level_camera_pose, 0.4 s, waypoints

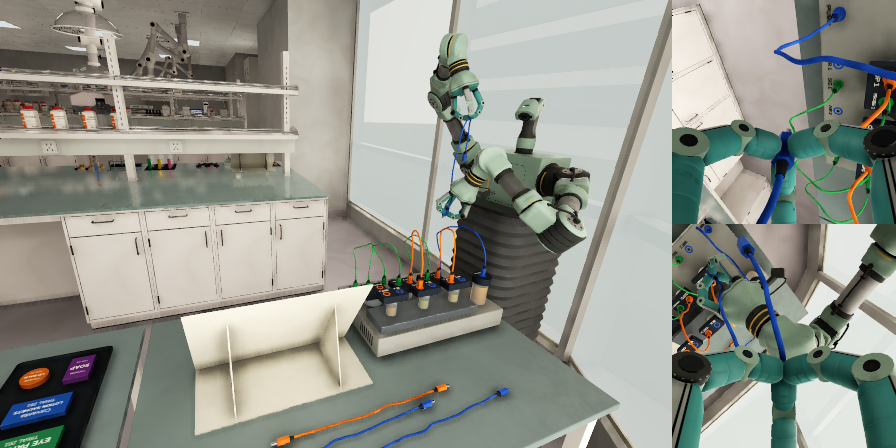R 441 13 1118, 29 91 -30, 63 -42 -65, 0, tips 0 -9 133, 6 4 133, -6 3 133. L 395 331 1098, -33 86 40, 61 52 -60, 8, tips 0 12 132, 9 -6 132, -11 -7 132. Base. Camera 658, 1 33 94, 100 -4 0
R610503530529591470563458435000t500500500i500500500m500500500 L599583525467586540561552440008t500500500i500500500m500500500 B500500500

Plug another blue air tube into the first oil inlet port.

R610503528529591470563459435013t500517486i479488478m521488477 L599583524467585540561552440000t500487489i479510482m523508481 B495485491
